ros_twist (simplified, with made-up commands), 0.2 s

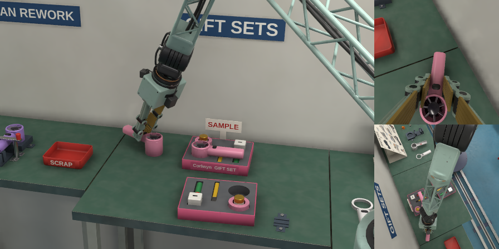R 759 -711 62, 38 -22 -90, -51 -86 0, 32. Base. Camera 283 893 890, 18 -88 -43, -98 -21 1

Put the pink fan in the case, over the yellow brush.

twist: {linear: {x: 0.000, y: 0.000, z: 0.000}, angular: {x: 0.00, y: 0.00, z: 0.00}}
gripper: {position: 0.022}
cmd_vel: {linear: {x: 0.000, y: 0.000}, angular: {z: 0.00}}
